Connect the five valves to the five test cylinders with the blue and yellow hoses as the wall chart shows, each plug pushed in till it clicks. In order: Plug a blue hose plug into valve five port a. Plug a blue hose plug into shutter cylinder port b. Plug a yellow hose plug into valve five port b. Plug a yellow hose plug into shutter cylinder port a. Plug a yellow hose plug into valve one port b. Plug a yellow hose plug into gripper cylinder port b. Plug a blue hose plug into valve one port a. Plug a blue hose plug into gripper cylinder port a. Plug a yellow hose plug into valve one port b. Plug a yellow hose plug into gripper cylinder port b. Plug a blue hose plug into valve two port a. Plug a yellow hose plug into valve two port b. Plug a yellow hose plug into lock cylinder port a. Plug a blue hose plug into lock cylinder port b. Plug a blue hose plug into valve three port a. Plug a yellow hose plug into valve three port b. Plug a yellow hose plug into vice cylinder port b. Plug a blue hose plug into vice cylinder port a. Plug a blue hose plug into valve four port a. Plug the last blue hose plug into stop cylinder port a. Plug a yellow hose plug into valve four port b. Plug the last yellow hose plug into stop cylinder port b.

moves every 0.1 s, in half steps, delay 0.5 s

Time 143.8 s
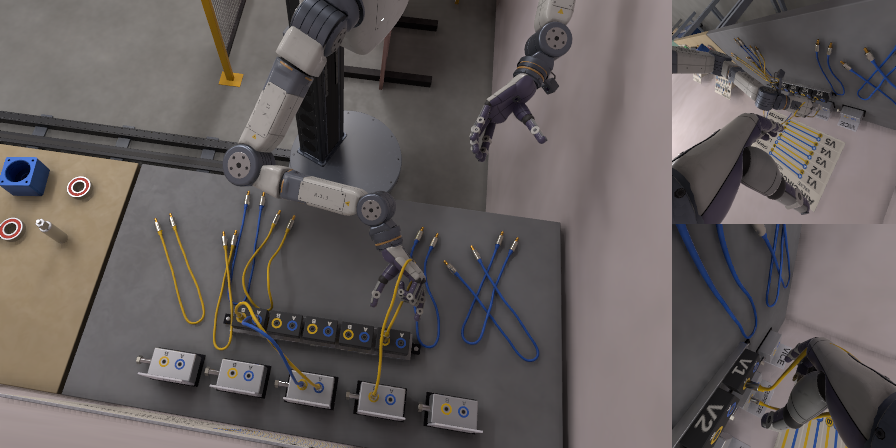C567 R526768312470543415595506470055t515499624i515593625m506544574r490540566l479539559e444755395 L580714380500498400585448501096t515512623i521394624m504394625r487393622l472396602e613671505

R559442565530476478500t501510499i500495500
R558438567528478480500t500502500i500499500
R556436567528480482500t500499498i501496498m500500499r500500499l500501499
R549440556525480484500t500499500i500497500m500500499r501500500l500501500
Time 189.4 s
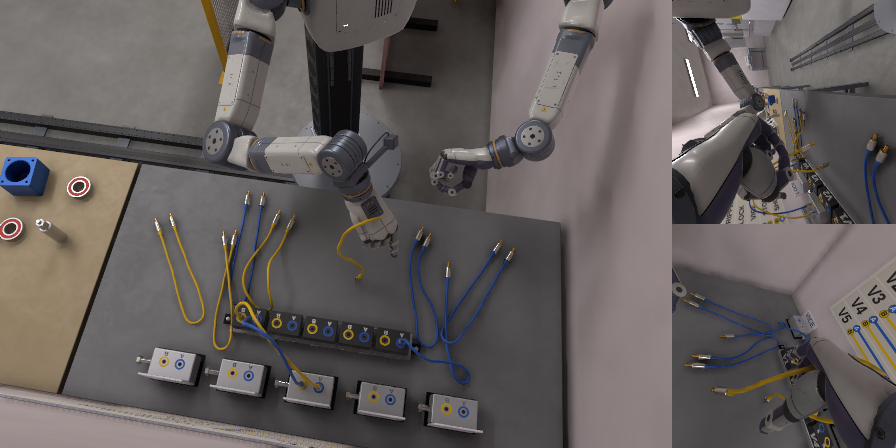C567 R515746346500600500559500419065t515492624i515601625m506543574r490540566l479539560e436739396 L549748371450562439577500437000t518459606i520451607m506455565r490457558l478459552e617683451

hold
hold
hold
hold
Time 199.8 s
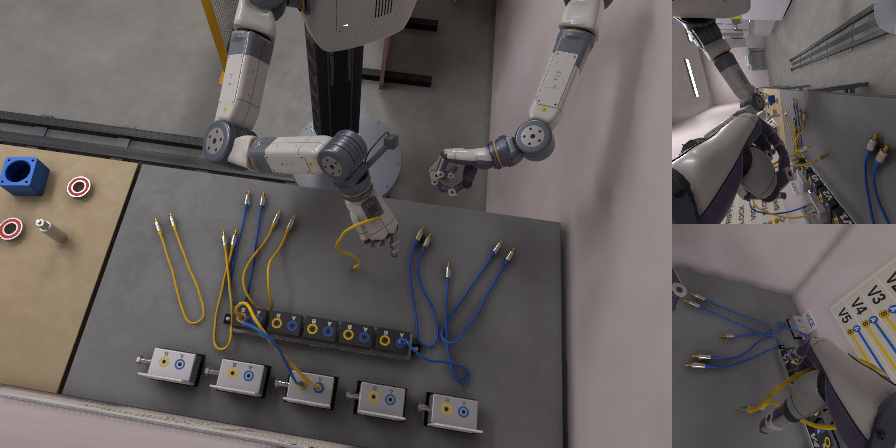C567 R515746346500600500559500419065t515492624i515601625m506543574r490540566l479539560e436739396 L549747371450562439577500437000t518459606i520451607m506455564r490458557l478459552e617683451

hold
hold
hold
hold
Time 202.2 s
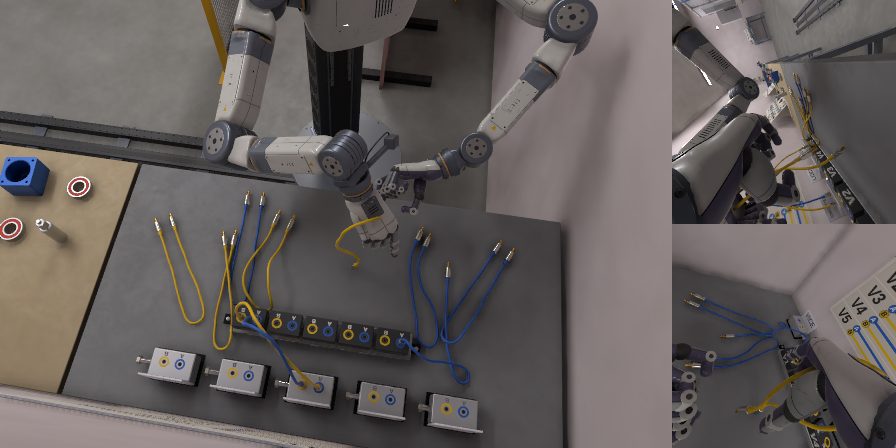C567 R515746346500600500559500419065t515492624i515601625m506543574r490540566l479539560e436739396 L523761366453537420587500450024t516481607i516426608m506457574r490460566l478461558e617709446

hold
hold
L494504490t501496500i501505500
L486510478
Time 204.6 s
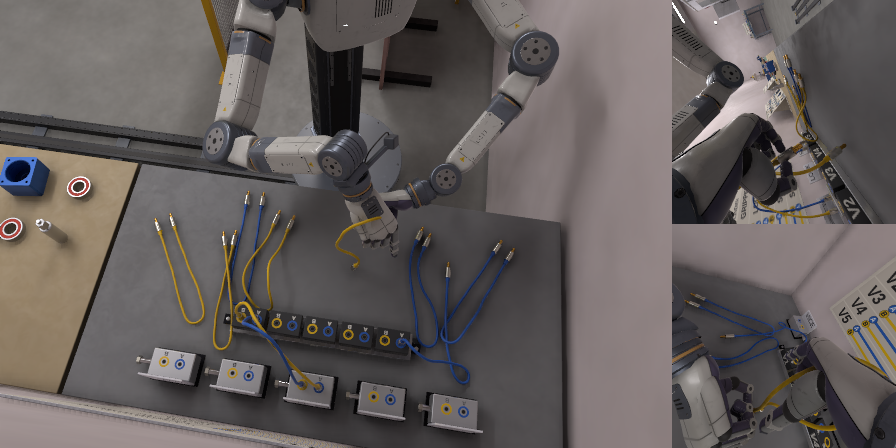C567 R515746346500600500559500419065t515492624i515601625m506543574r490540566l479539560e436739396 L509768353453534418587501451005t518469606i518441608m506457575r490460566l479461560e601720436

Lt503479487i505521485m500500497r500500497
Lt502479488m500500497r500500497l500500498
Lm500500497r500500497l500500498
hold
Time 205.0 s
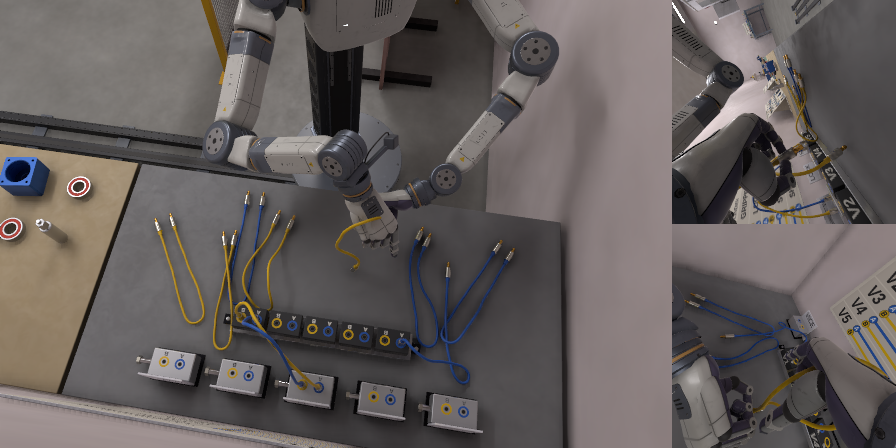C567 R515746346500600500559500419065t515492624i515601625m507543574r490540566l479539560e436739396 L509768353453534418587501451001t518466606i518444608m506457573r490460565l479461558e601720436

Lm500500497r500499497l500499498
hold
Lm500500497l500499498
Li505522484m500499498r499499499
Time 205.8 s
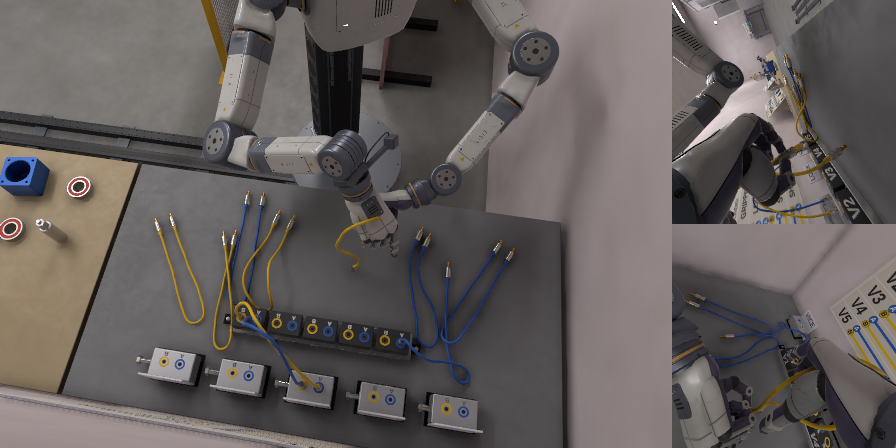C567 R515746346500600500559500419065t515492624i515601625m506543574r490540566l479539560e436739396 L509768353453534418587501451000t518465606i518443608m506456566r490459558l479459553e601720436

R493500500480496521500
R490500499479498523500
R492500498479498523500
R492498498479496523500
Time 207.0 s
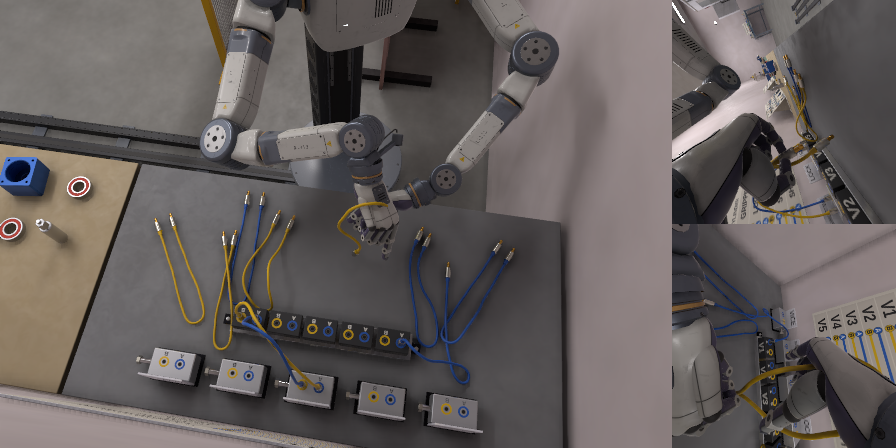C567 R510745344468589468564495423065t515492624i515601625m507543574r490540566l479539560e436735394 L509768353453534418587501451001t518465606i519444609m506455563r490458556l478458551e601720436

R489496497480496521500
R489494497482498520500
R492496498484498517500 Lt503478486i505523483r500499500
R496498498492498510500
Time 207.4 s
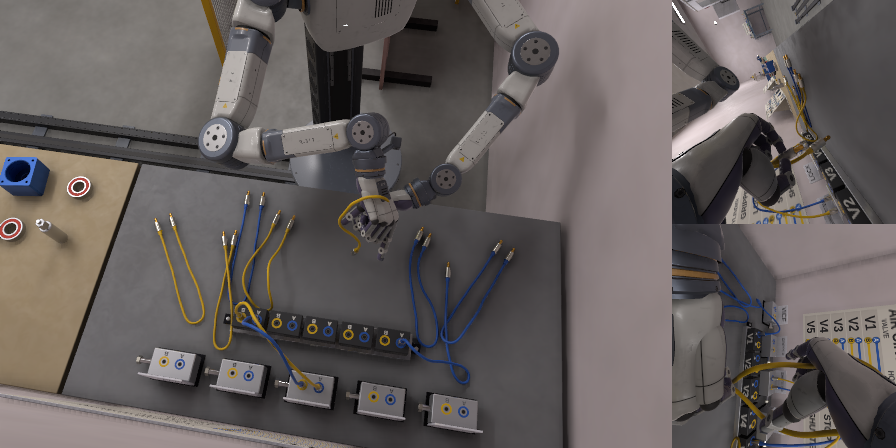C567 R507744343455576454567494426065t515492624i515601625m507543574r490540566l479539560e435733394 L509768353453534418587501451001t518465606i519444609m506455563r490458556l478458551e601720436

hold
hold
hold
hold
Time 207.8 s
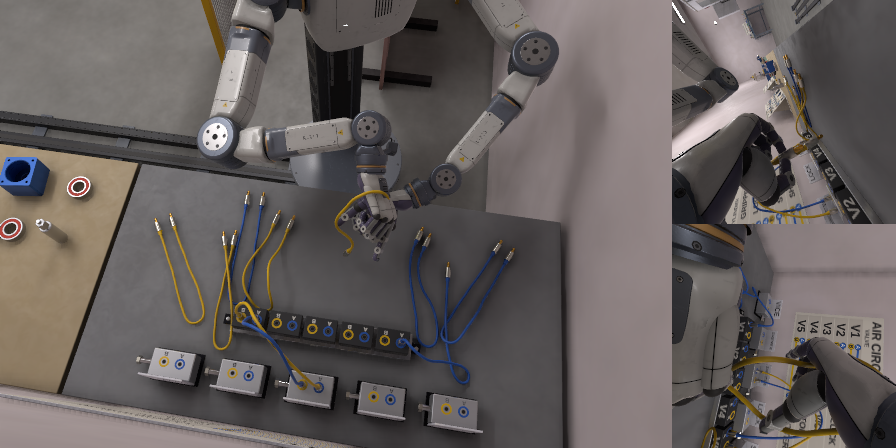C567 R505742342445561443569494428065t515492624i515601625m506543574r490540566l479539560e435732393 L509768353453534418587501451001t518465606i519444609m506455563r490458556l478458551e601720436

hold
R500502500
hold
hold
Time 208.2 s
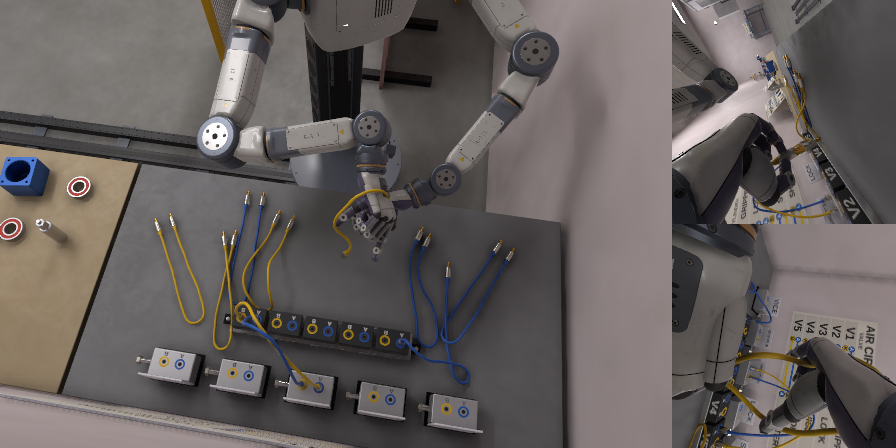C567 R504742342443557441570495428065t515492624i515601625m506543574r490540566l479539560e434732393 L509768353453534418587501451001t518465606i519444609m506455563r490457556l478458551e601720436

hold
hold
R492502491
R481502481
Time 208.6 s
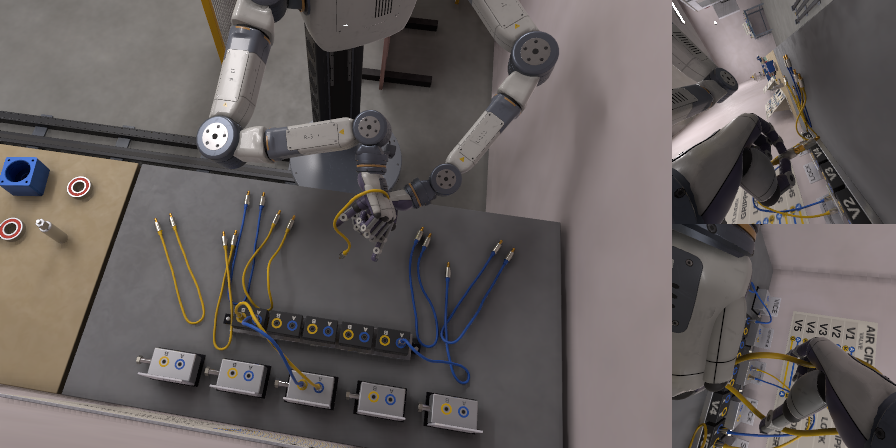C567 R504742342443557441570495428065t515492624i515601625m506543574r490540566l479539560e434732393 L509768353453534418587501451001t518465606i519444609m506455563r490457556l478458551e601720436

R468500471e468488506
R463500466
R466498467
R472500473
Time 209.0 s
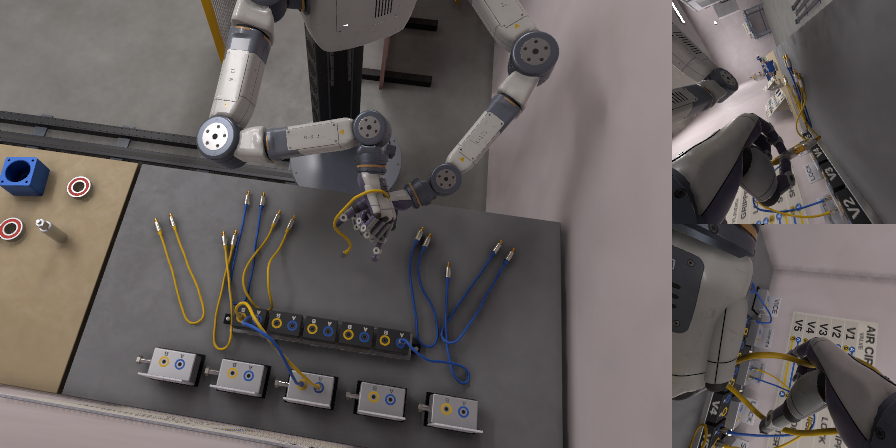C567 R504742342443557441570495428065t515492624i515601625m506543574r490540566l479539560e434732393 L509768353453534418587501451001t518465606i519444609m506455563r490457556l478458551e601720436

R477500479
R484500486
R493500493
R496500498
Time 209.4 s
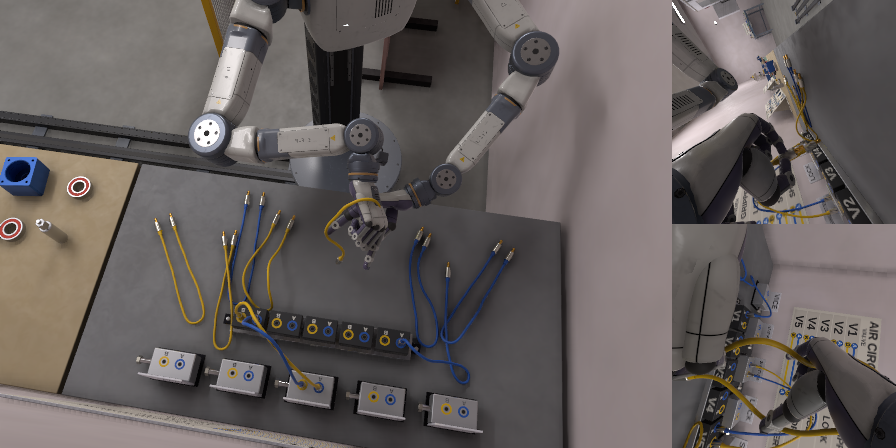C567 R499742337443557441570495428065t515492624i515601625m506543574r490540566l479539560e429730394 L509768353453534418587501451001t518465606i519444609m506455563r490457556l478458551e601720436

hold
R500500500
hold
R499496498
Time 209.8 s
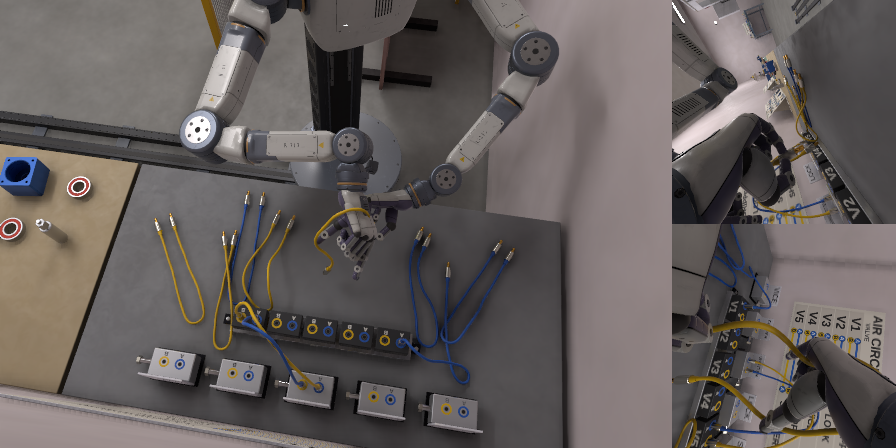C567 R494742332443557441570495428065t515492624i515601625m506543574r490540566l479539560e426730396 L509768353453534418587501451001t518465606i519444609m506455563r490457556l478458551e601720436

R499490498
R498488497
R498488497
R498488497
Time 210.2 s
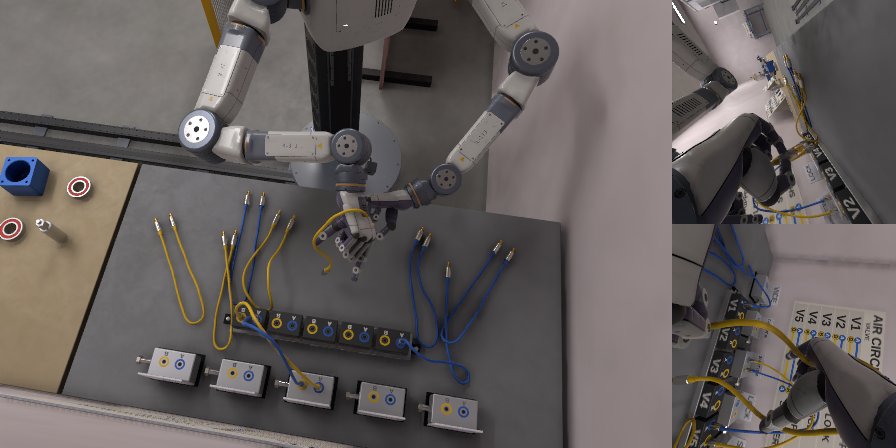C567 R494742332443557441570495428065t515492624i515601625m507543574r490540566l479539560e425730396 L509768353453534418587501451001t518465606i519444609m506455563r490457556l478458551e601720436

R498488497
R498488497
R498488497
R498488497
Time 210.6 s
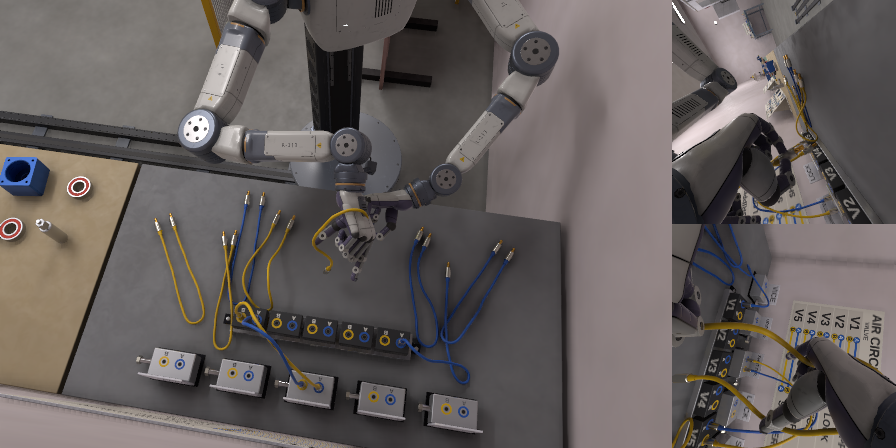C567 R493740331443557441570495428065t515492624i515601625m507543574r490540566l479539560e425729396 L509768353453534418587501451001t518465606i519444609m506455563r490457556l478458551e601720436

R498486497
R498484497
R498484497
R499484494
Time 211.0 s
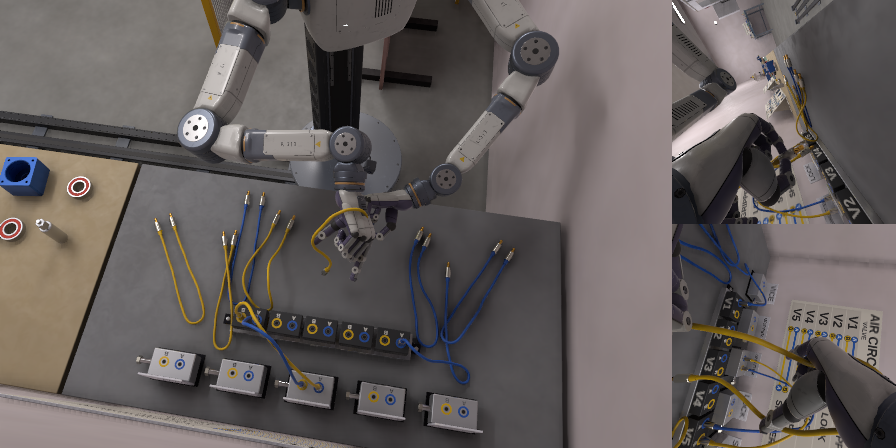C567 R493739331443557441570495429065t515492624i515601625m507543574r490540566l479539560e425728395 L509768353453534418587501451001t518465606i519444609m506455563r490457556l478458551e601720436

R500500500500500500500 L500500500
hold
hold
hold
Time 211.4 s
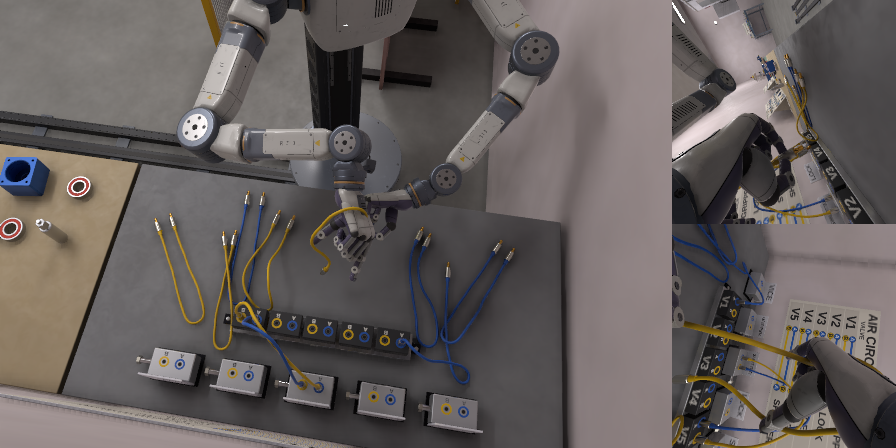C567 R493736330443556440570495429065t515492624i515601625m506543574r490540566l479539560e425727395 L509768352453534418587501451001t517465606i519444609m506455563r490457556l478458551e601719436

hold
hold
hold
hold
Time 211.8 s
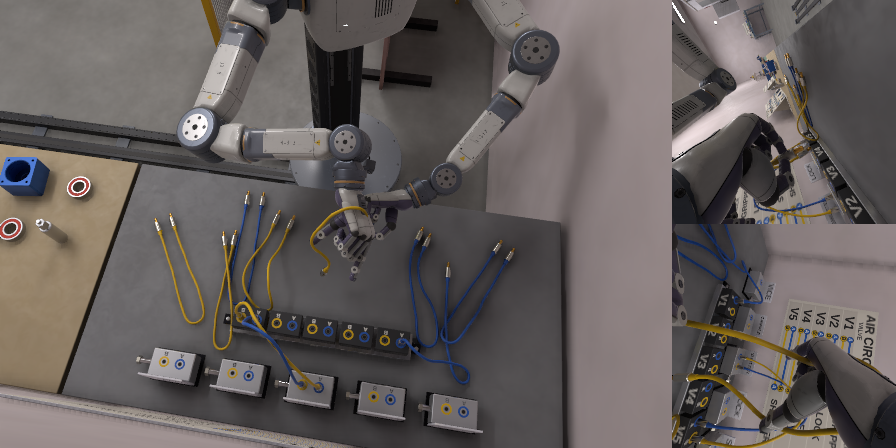C567 R493736330443555439570495429065t515492624i515601625m506543574r490540566l479539560e425727395 L509767352454534418587501451001t517465606i519444609m506455563r490457556l478458551e600719436

R500498500502500496500
R499496498
R499492498
R501490497
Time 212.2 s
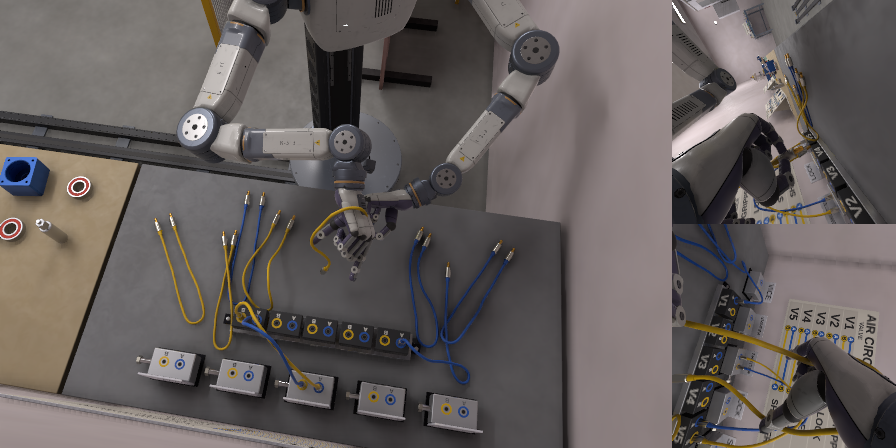C567 R493736330443555440570495429065t515492624i515601625m507543574r490540566l479539560e425727395 L509767352453534418587501451001t517465606i519444609m506455563r490457556l478458551e600719436

R501490497
R499490498
R498490497
R498488497
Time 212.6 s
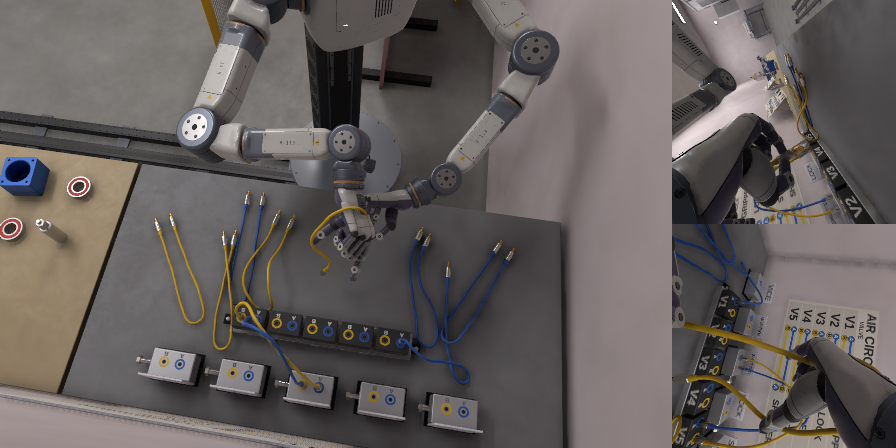C567 R493736330443556440570494429065t515492624i515601625m507543574r490540566l479539560e425727395 L509767352453534418587501451001t517465606i519444609m506455563r490457556l478458551e600719436

R498488497
R499486498
R499486498
R498484497502502496500
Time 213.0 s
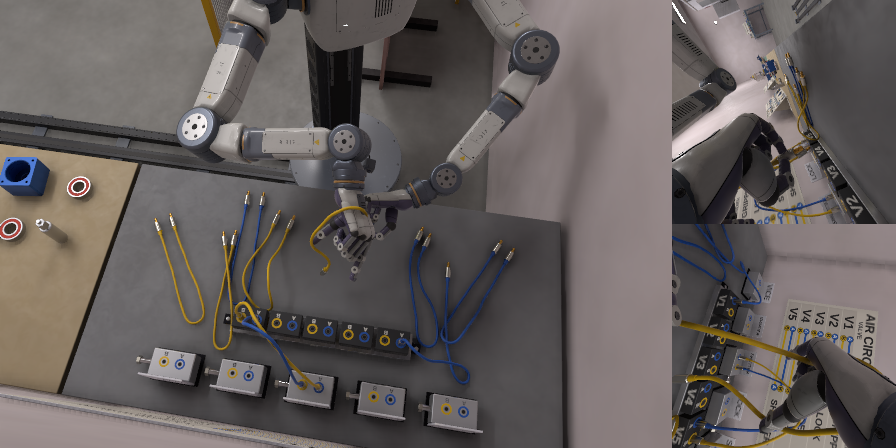C567 R493735330443556440570495429065t515492624i515601625m507543574r490540566l479539560e425727395 L509767352453534418587501451001t516465606i519444609m506455563r490457556l478458551e600718436

R500484496
R500484496
R498484497
R498482497
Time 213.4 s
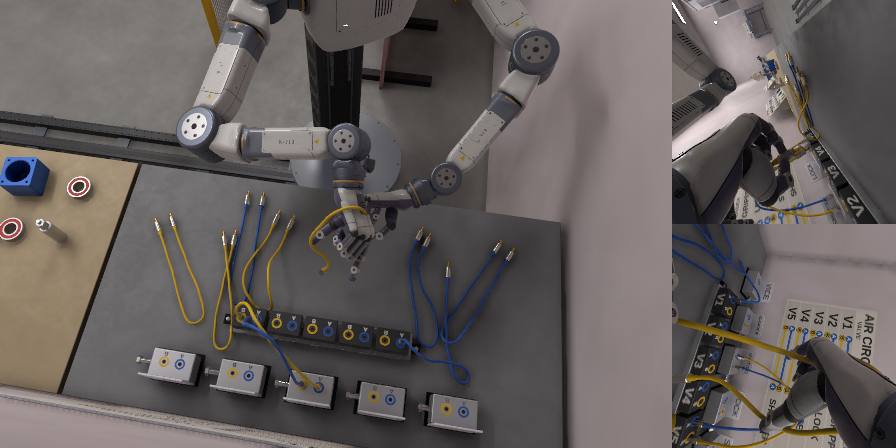C567 R492734329443555439570495429065t515492624i515601625m507543574r490540566l479539560e425726395 L509766352453534418587501451001t516465606i519444609m506455563r490457556l478458551e600718436

R498480497 Lt506477485
R498480497
R497480495
R497480495
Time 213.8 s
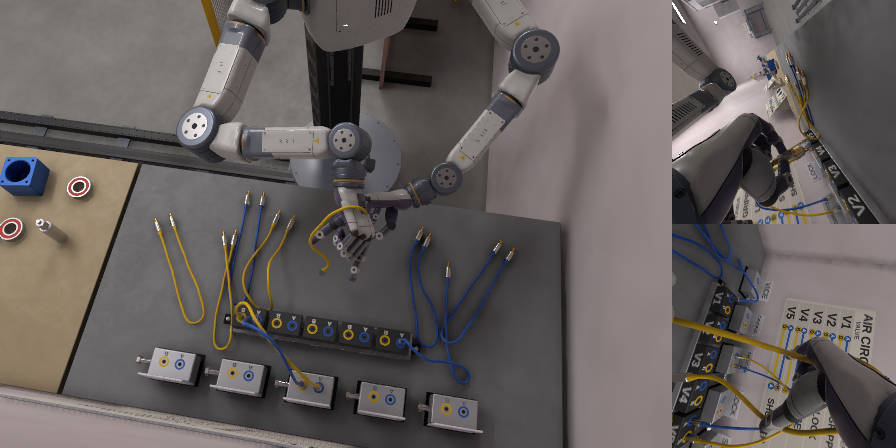C567 R492733329442555439570495429065t515492624i515601625m507543574r490540566l479539560e426726395 L509766352453533418587501451001t515465606i518444609m506455563r490457556l478458551e600718436

R497480495
R500500500500500500500 L500500500500500500500
hold
hold
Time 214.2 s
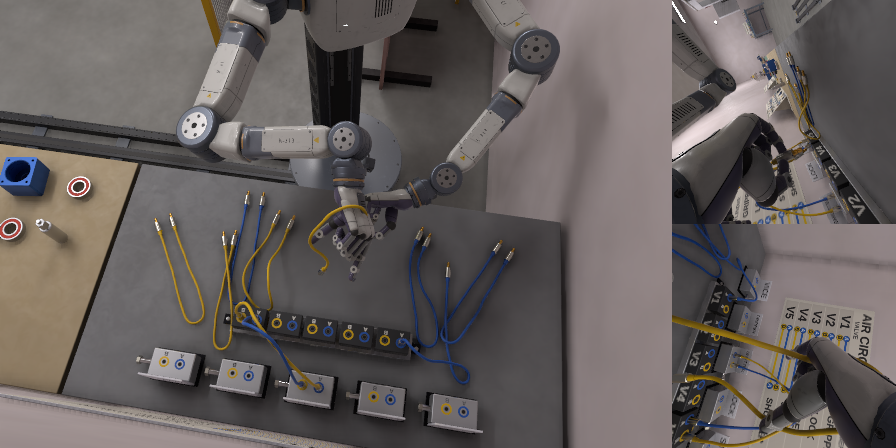C567 R492731329442554439570495429065t515492624i515601625m507543574r490540566l479539560e426725394 L509766352453533418587501451001t514465606i518444609m506455563r490457556l478458551e600718436

hold
hold
hold
hold
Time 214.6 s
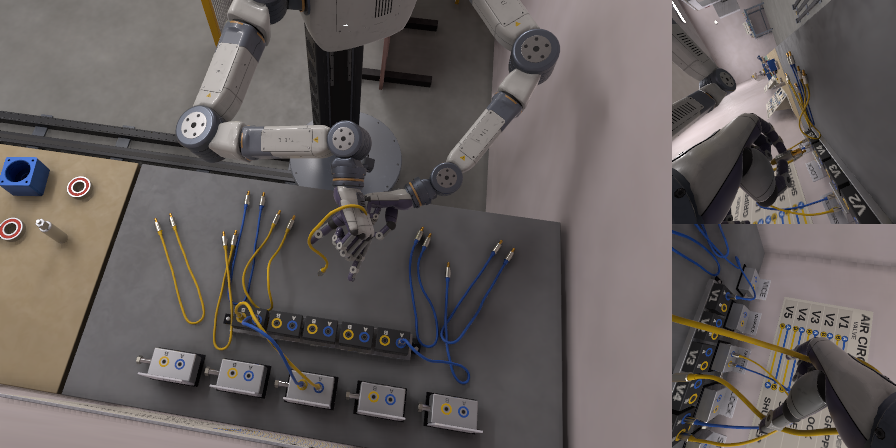C567 R492731328442552438571495429065t515492624i515601625m507543574r490540566l479539560e426725394 L509765351453533418587501451000t514465606i519444609m506455563r490457556l478458551e600717436

hold
Ri500501500
Rt500495498i501507497m499502507r500500502
Rt497485494i502517492m498517529r499504520l501497507
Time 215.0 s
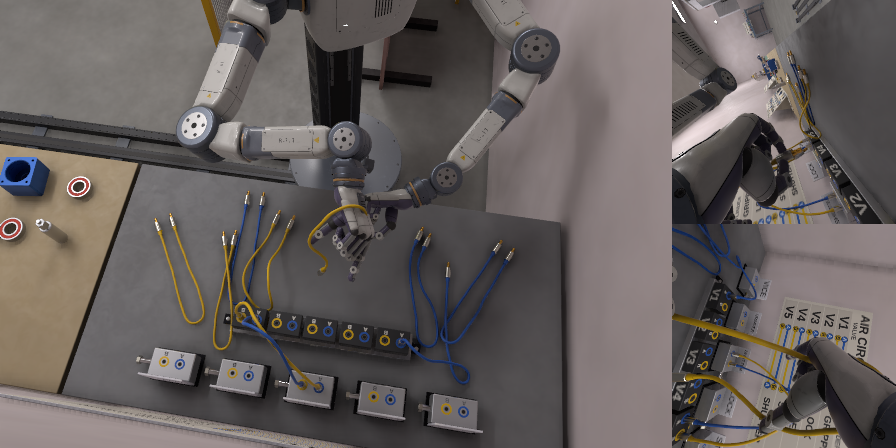C567 R492731328442552438571495429065t515492624i515601625m507543574r490540566l479539560e426726394 L509765351453533418587501451000t514465606i519444609m506455563r490457556l478458551e600717436

Rt500478488i504523487m497554540r496530544l498511534 Lt506478486
Rt501478485i505519487m498576525r495571541l493550544
Rt499487489i503512490m500567502r498578517l490585514
Rt500494493i502506494r501552496l492569491
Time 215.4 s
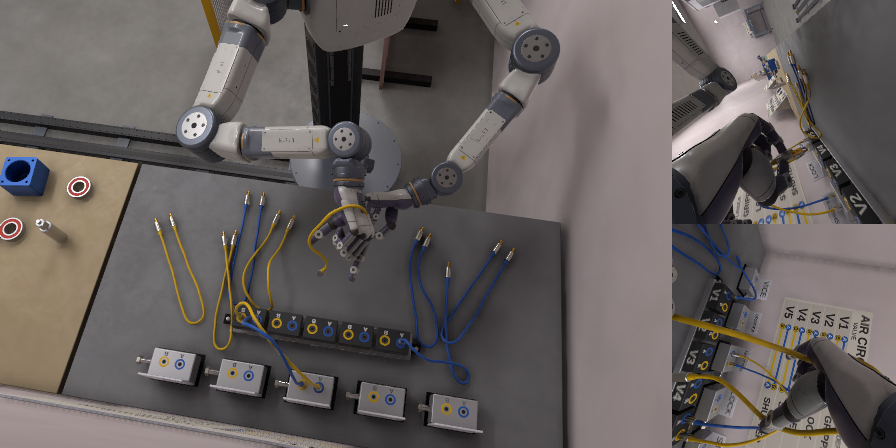C567 R492731328442552438571495429065t515492624i515602625m507543574r490540566l479539560e426726394 L509765351453533418587501451000t514465606i519444609m506455563r490457556l478458551e600717436

Rr502520493l497536478
Rr501512494l500510490
Rl501504495
Rm500501500
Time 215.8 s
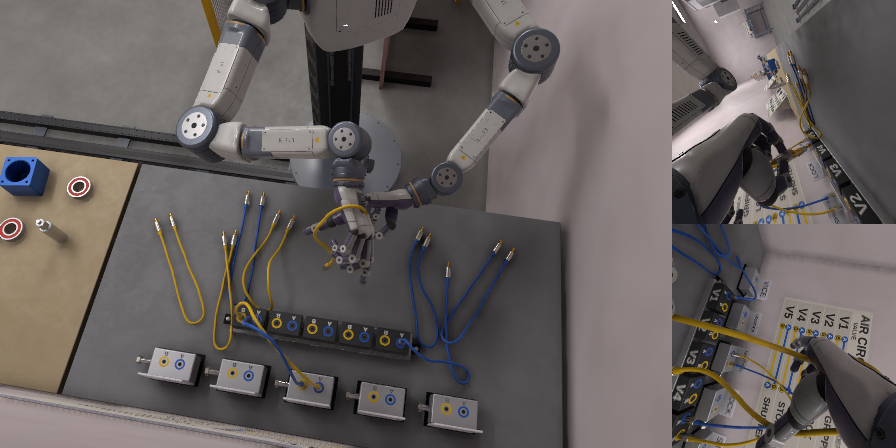C567 R492731328442552438571495429096t515470613i519624613m503594617r486571612l476552597e426726394 L509765351453533418587501451000t514465606i519444609m506455563r490457556l478458551e600717436

Rl500501499
hold
hold
hold
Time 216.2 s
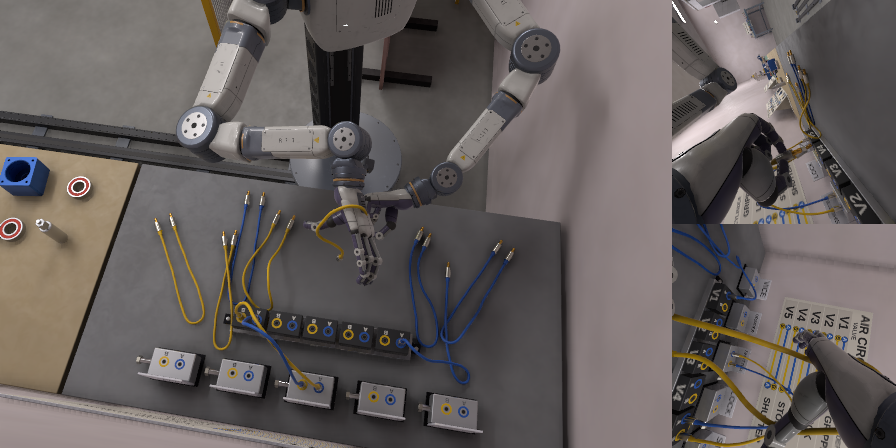C567 R492731328442552438571495429096t515464606i521630607m504629608r487626608l469624585e426726394 L509765351453533418587501451000t514465606i519444609m506455563r490457556l478458551e600717436

hold
hold
hold
hold
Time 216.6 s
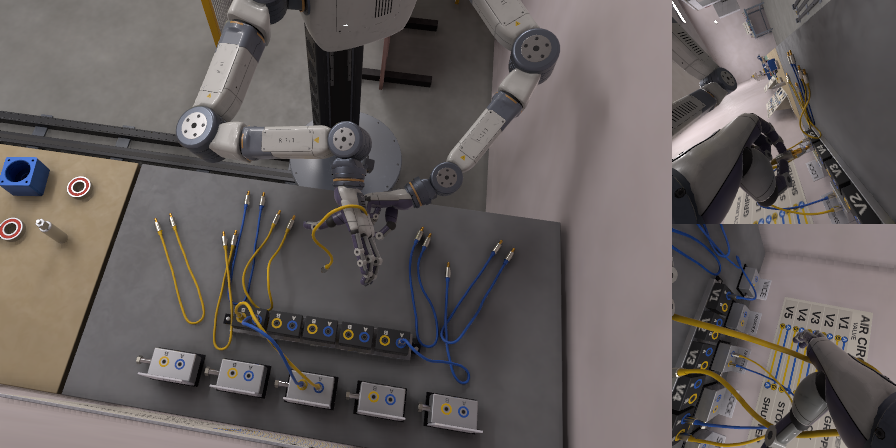C567 R492731328442552438571495429096t515464606i521630607m504630608r487631605l470624584e426726394 L509765351453533418587501451000t514465606i519444609m506455563r490457556l478458551e600717436

hold
hold
hold
hold
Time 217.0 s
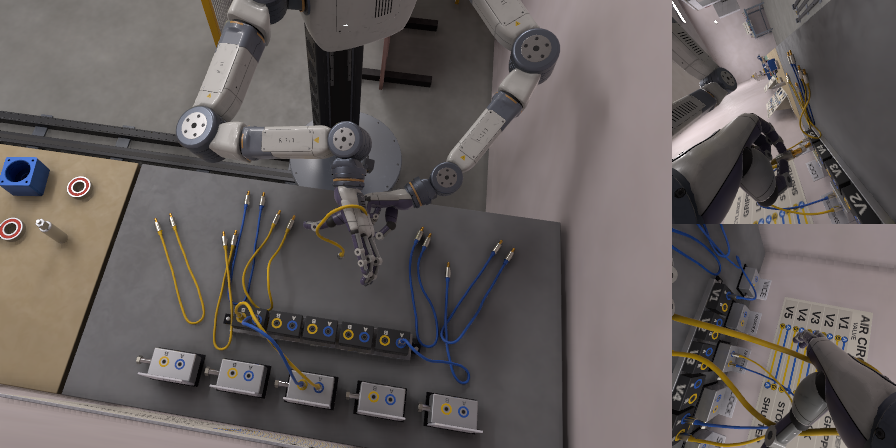C567 R492731328442552438571495429096t515464606i521630607m504631608r487631605l469625583e426726394 L509765351453533418587501451000t514465606i519444609m506455563r490457556l478458551e600717436

hold
hold
hold
hold
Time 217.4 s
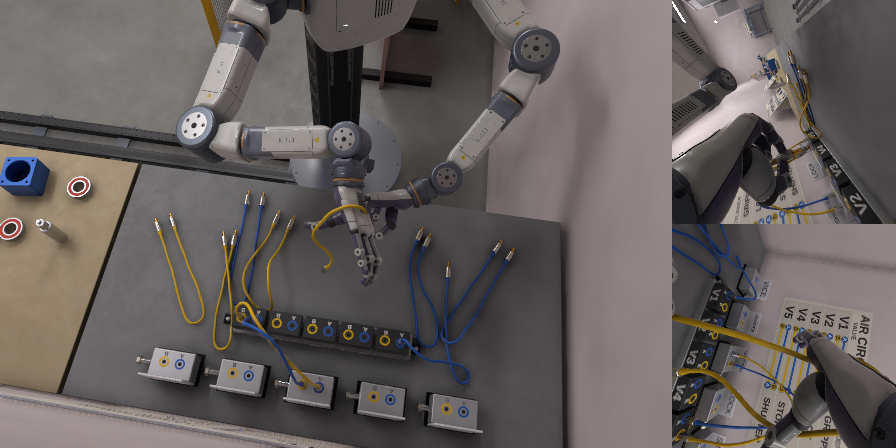C567 R492731328442552438571495429096t515464606i521630607m504631608r487631605l469625583e426726394 L509765351453533418587501451000t514465606i519444609m506455563r490457556l478458551e600717436

hold
hold
hold
hold
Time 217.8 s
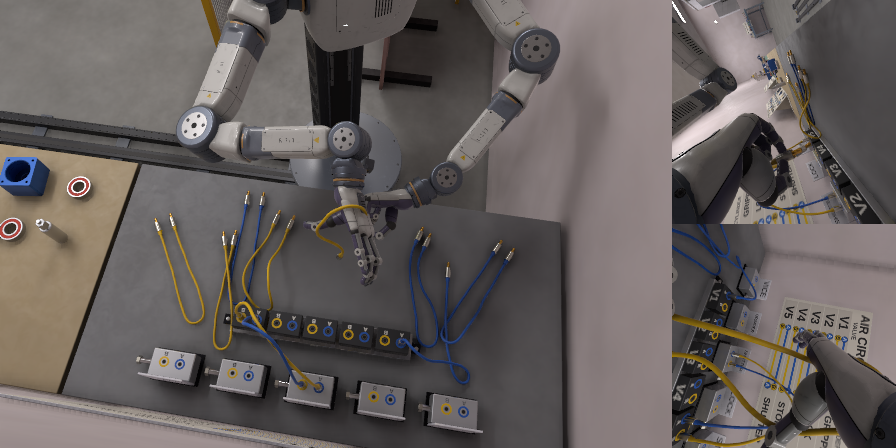C567 R492731328442552438571495429096t515464606i521630607m504631608r487631605l469625583e426726394 L509765351453533418587501451000t514465606i519444609m506455563r490457556l478458551e600717436

hold
hold
hold
hold
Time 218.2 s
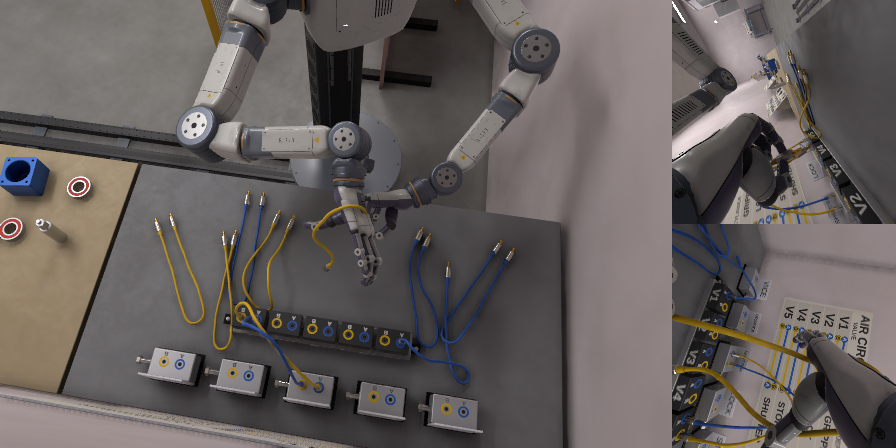C567 R492731328442552438571495429096t515464606i521630607m504631608r487631605l469625583e426726394 L509765351453533418587501451000t514465606i519444609m506455563r490457556l478458551e600717436

hold
hold
hold
hold
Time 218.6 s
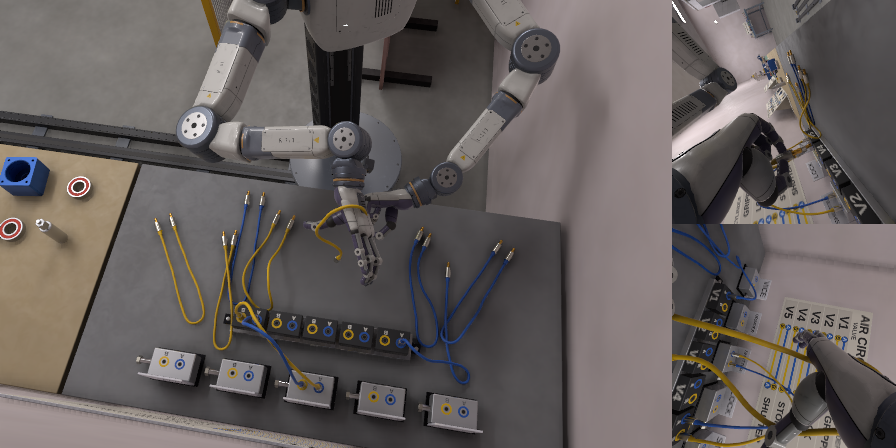C567 R492731328442552438571495429096t515464606i521630607m504631608r487631605l469625583e426726394 L509765351453533418587501451000t514465606i519444609m506455563r490457556l478458551e600717436

hold
hold
hold
hold
